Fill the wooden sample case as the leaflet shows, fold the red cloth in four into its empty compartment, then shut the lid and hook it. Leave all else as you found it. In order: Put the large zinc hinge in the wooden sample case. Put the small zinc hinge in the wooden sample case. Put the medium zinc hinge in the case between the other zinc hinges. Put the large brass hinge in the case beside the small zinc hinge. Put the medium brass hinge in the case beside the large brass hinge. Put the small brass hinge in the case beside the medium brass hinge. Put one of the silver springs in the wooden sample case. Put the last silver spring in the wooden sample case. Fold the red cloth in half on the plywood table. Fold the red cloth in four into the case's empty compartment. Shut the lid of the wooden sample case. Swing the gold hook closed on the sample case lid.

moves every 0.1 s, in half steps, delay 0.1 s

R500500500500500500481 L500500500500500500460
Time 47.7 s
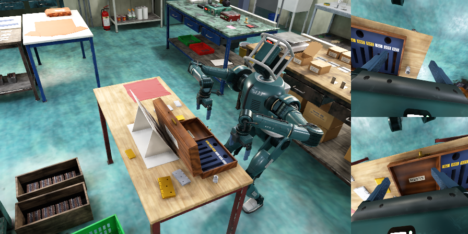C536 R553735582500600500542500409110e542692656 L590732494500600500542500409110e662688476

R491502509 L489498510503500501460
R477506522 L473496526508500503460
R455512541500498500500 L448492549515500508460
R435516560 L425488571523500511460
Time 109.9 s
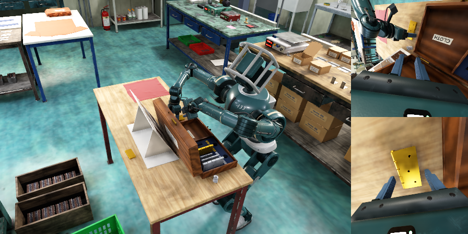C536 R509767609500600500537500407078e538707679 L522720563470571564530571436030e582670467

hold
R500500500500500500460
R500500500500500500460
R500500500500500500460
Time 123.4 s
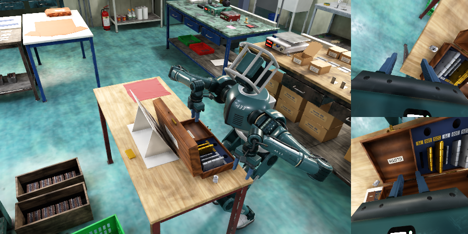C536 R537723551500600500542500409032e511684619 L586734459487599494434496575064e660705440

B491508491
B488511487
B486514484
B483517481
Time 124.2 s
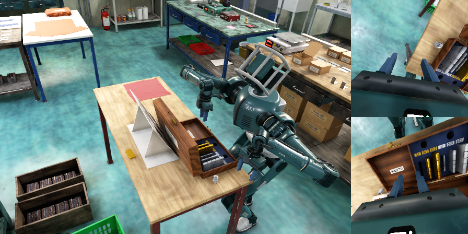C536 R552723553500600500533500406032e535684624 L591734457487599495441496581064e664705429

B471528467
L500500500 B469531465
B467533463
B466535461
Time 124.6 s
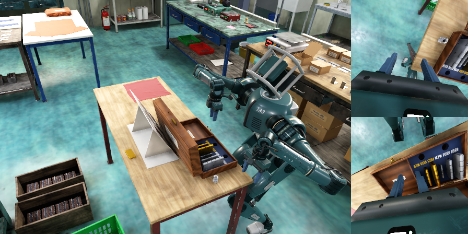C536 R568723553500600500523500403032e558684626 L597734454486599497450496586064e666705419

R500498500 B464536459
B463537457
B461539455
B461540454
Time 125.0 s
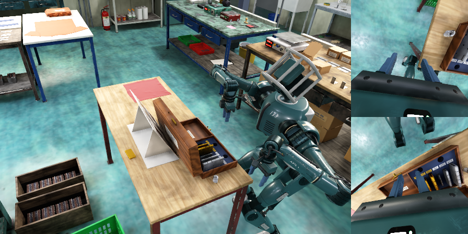C536 R587723552500600500511500401032e587684625 L603734449486599499461496592064e668705406

B460541454
B459541453
B459542452
B459542452
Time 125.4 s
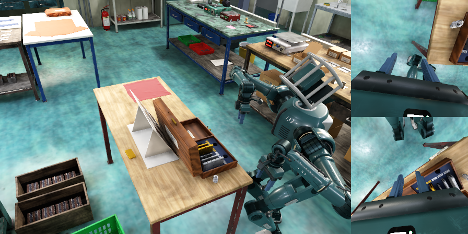C536 R608723547500600500497500400032e618684619 L609734443486599501474496597064e667705391

B459542452
B458542452
B459542453
B460541454
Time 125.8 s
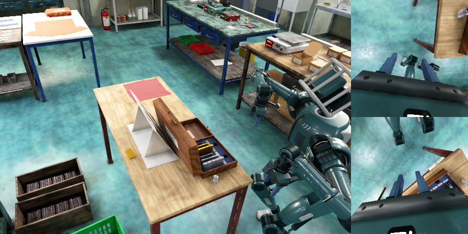C536 R628723539500600500482500402032e649684609 L615734437486599503488496599064e665705376

B460540454
B461540455
B462538456
B463537458
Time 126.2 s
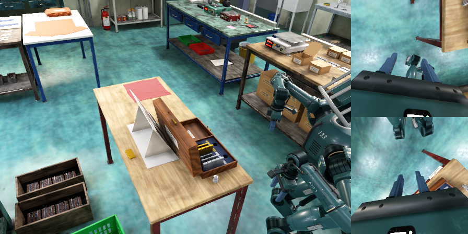C536 R646722529500600500469500405032e676684596 L619734429486599505502496600064e660705363

B464535459
B466534461
B469532463
B470530466
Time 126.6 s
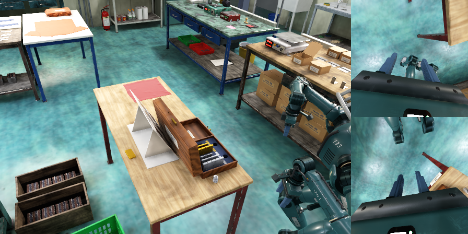C536 R661723519500600500458500409032e698684582 L622734423487599506514496599064e655705352

B472528469
B474525471
B477523473
B479520476
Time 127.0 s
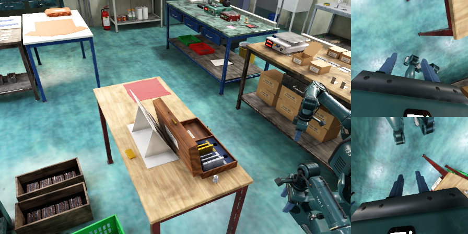C536 R671723509500600500450500414032e713684569 L624734417488599507523496597064e650705344

B482518480
B484515483
B487512485
B490509488
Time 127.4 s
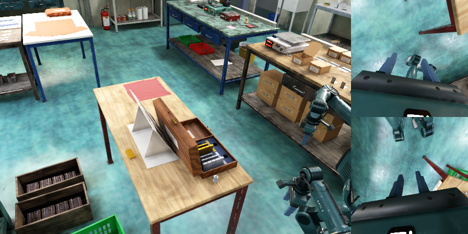C536 R677723502500600500445500417032e722684561 L624734413488599508529496596064e647705339

B493507492
B496504495
hold
B500502499
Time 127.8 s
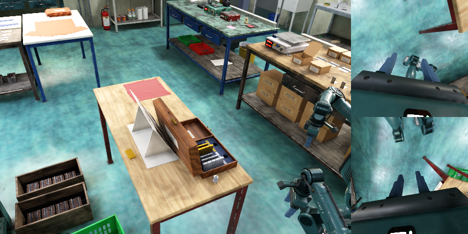C536 R680723500500600500443500418032e725684558 L625734412488599508531496595064e646705338

B501504498
B502506497
B503508495
B503510493
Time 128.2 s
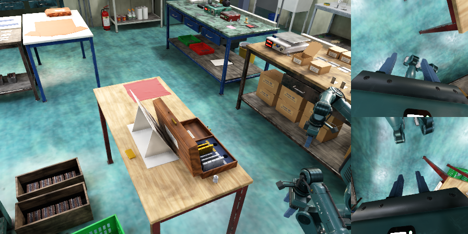C536 R678723500500600500442500418032e724684557 L623734412488599508532496595064e643705338

B504512492
B504514491
B505516490
B506518488
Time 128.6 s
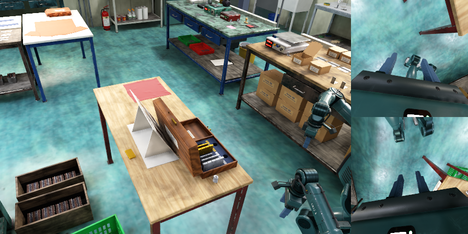C536 R676723498500600500440500420032e722684553 L618734412489599509534496594064e635705337

B507520487
B507522486
B508524485
B508525483
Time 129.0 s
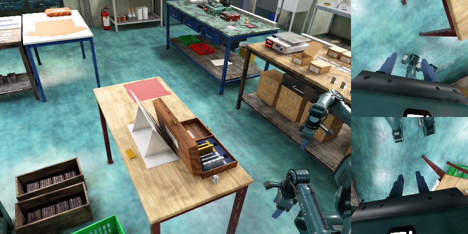C536 R670723494500600500437500422032e719684548 L609734411489599509538496593064e623705335

B509527482
B510529481
B511530480
B511531479
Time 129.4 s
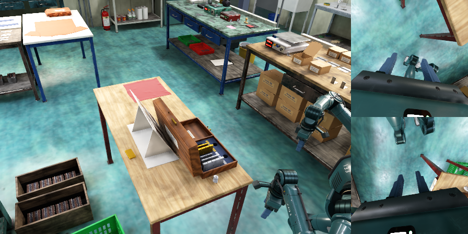C536 R663723491500600500433500426032e715684542 L598734410490599510543496590064e607705334

B511533479
B511534478
B512535477
B512536476
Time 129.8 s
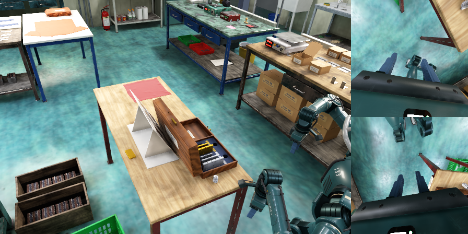C536 R655723487500600500428500430032e709684534 L584734411490599510548496587064e588705334

B513538476
B513539475
B513539475
B513539474
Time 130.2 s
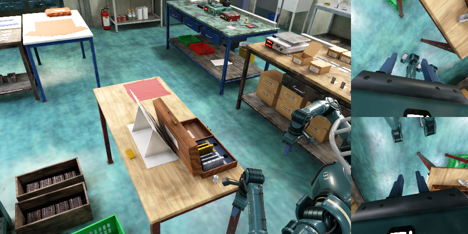C536 R646723483500600500424500435032e704684528 L570734412491599511554496584064e572705335

B514540474
B514540473
B514540474
B514541473
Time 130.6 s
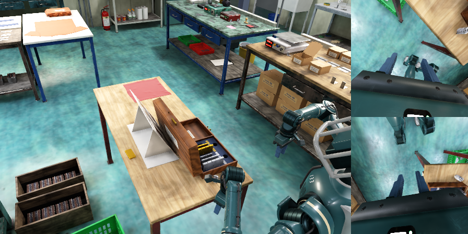C536 R635723480500600500419500441032e697684519 L554734415492599512560496580064e550705338

B514541473
B514541473
B514540474
B514540474
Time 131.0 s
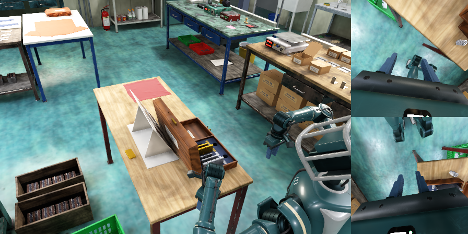C536 R622723477500600500414500449032e686684510 L535734419493599512567496574064e522705344

B514540474
B514540474
B513539475
B513538475
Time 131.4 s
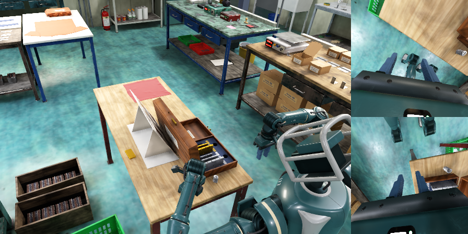C536 R610723475500600500410500456032e677684503 L520734425494599513573496568064e500705350

B513537475
B513536476
B512535477
B511534478
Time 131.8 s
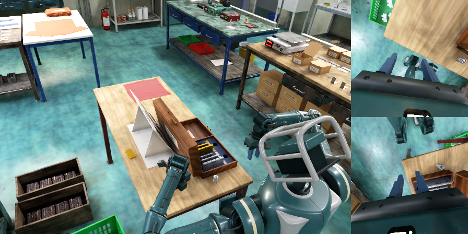C536 R600723475500600500407500462032e668684498 L505734431495599513578496563064e481705358

B511533479
B511532480
B510530480
B509528481
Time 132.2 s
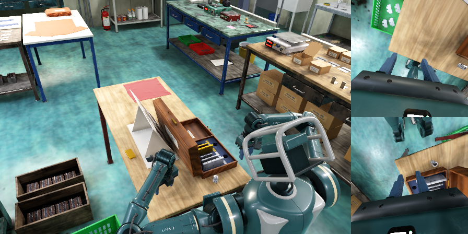C536 R590723475500600500405500468032e660684494 L493734437496599514581496558064e464705366

B509527482
B509525484
B508523485
B507522486
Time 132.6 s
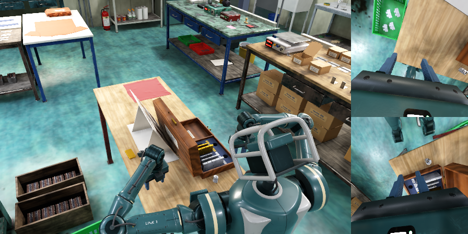C536 R582723475500600500404500473032e654684491 L484734443496599514584496553064e452705373

B506520487
B506518488
B505516489
B505514491
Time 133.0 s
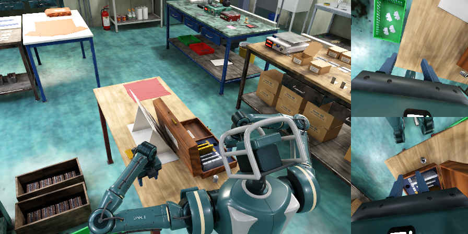C536 R577723476500600500403500477032e649684489 L477734447497599514586496550064e443705378

B504512493
B503510494
B502507495
B502505496
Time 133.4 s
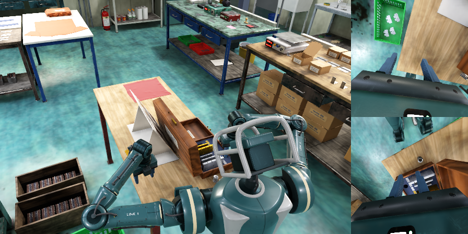C536 R574723476500600500402500479032e646684488 L473734450497599514587496548064e438705381

B501503498
hold
hold
hold
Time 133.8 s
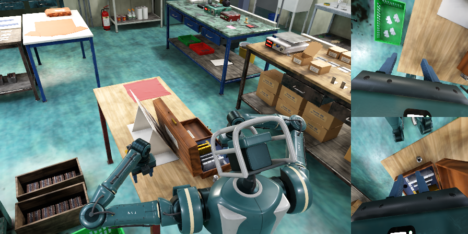C536 R573723476500600500402500480032e646684488 L473734450497599514588496548064e437705382

hold
L499500503
L493504517
L484508536
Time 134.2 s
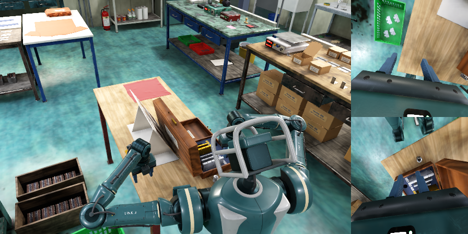C536 R573723476500600500402500480032e646684488 L472734451497599514588496548064e437705382

L473514564501500502500
L463518586
L459520599501498502500
L457522605500498504500
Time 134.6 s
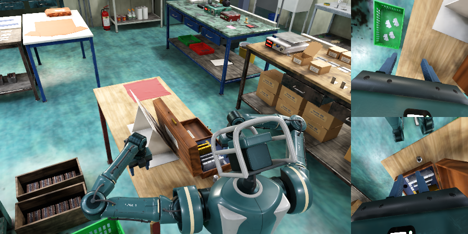C536 R573723476500600500402500480032e646684488 L465738468497599514587496548064e437698393

L456522607e510464577
L455522606502498504500e516464575
L453522606
L453522606502498504500
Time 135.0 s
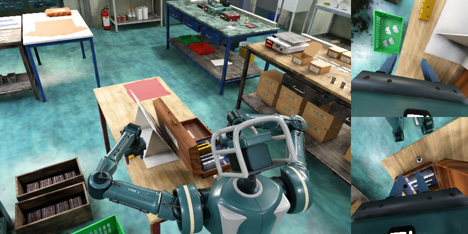C536 R573723476500600500402500480032e646684488 L456742491494599514587498550064e440691411

L454522608
L457522605504500503500
L458520602504500503500e544504592
L461518594502498504500e552506590
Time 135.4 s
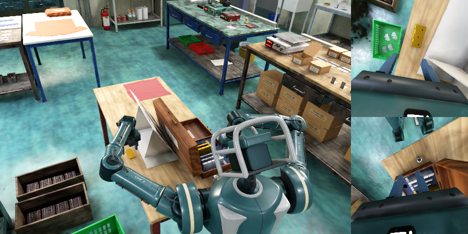C536 R573723476500600500402500480032e646684488 L446747514493599514587499550064e448691430

L470514572
L480510547
L490504525
hold
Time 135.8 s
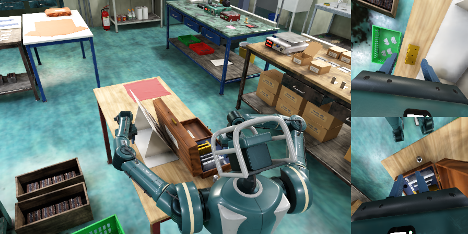C536 R573723477500600500402500480032e646684488 L442749525492599514586500550064e456693442

hold
hold
hold
hold
L503520505501500502494
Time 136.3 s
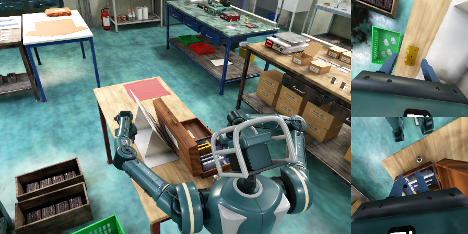C536 R573723477500600500402500480032e646684488 L442749525492599515586500550064e456693442

L505544511501502502500
L507562514
L504562513
L501556511
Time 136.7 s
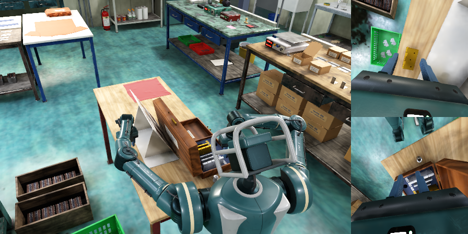C536 R573723477500600500402500480032e646684488 L443759527491598515587500550058e457699445

L499544507
L498526505
hold
L500500500
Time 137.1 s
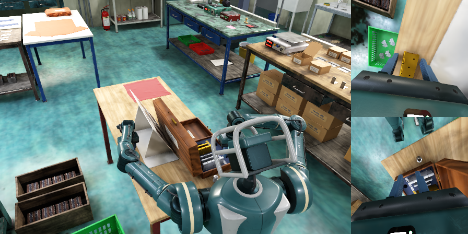C536 R573723477500600500402500480032e646684488 L443767529491598515587500550058e458703447

L500500500500502500460
L500498500500500500460
L500500500500500500460
L500500500500500500460
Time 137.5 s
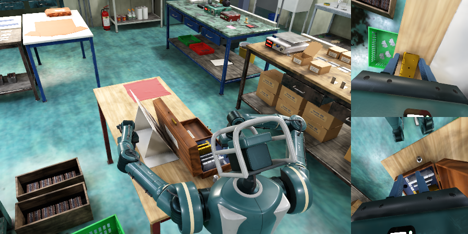C536 R573723477500600500402500480032e646684488 L443767529491598515587500550043e458703447

L499500498500500500460
hold
L500500500
hold
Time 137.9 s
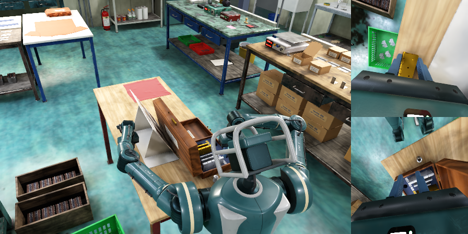C536 R573723476500600500402500480032e646684488 L443767529491598515587500549039e458702446

hold
L501482497e499484498
L501460493
L505432478502496499500
L511420457501490497500
